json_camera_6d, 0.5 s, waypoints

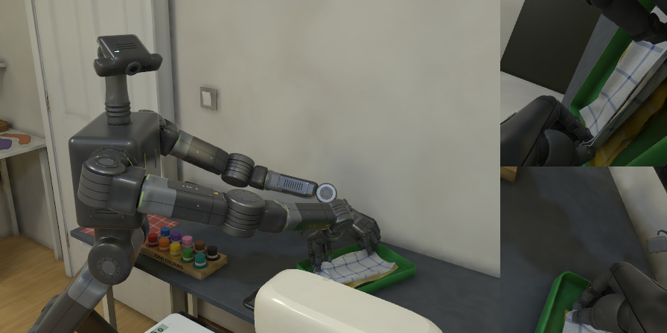R 201 300 1478, 5 96 26, -31 -23 92, 0, tips 15 41 126, 21 53 126, 3 50 127, -12 48 122, -28 48 109. L 380 266 1569, 47 82 33, -50 -6 86, 0, tips 15 -38 125, 22 -51 126, 4 -50 126, -13 -47 122, -28 -49 109. Base. Camera 831, 0 -94 -35
{"right": {"position": [0.201, 0.300, 1.478], "rotation": [-0.951, 0.124, -0.283, -0.305, -0.234, 0.923], "gripper": 0.000, "thumb": [0.015, 0.041, 0.126], "index": [0.021, 0.053, 0.126], "middle": [0.003, 0.050, 0.127], "ring": [-0.012, 0.048, 0.122], "little": [-0.028, 0.048, 0.109]}, "left": {"position": [0.380, 0.266, 1.569], "rotation": [-0.729, 0.565, -0.385, -0.502, -0.059, 0.863], "gripper": 0.000, "thumb": [0.015, -0.038, 0.125], "index": [0.022, -0.051, 0.126], "middle": [0.004, -0.050, 0.126], "ring": [-0.013, -0.047, 0.122], "little": [-0.028, -0.049, 0.109]}, "base": [0.000, 0.000, 0.000]}

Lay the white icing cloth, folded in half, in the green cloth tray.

{"right": {"position": [0.198, 0.300, 1.486], "rotation": [-0.951, 0.124, -0.283, -0.305, -0.234, 0.923], "gripper": 0.001, "thumb": [0.015, 0.043, 0.124], "index": [0.021, 0.050, 0.125], "middle": [0.004, 0.050, 0.125], "ring": [-0.013, 0.051, 0.121], "little": [-0.028, 0.053, 0.109]}, "left": {"position": [0.375, 0.266, 1.577], "rotation": [-0.733, 0.560, -0.386, -0.504, -0.065, 0.861], "gripper": 0.003, "thumb": [0.015, -0.039, 0.124], "index": [0.021, -0.054, 0.125], "middle": [0.004, -0.054, 0.125], "ring": [-0.013, -0.054, 0.122], "little": [-0.028, -0.056, 0.109]}, "base": [0.000, 0.000, 0.000]}
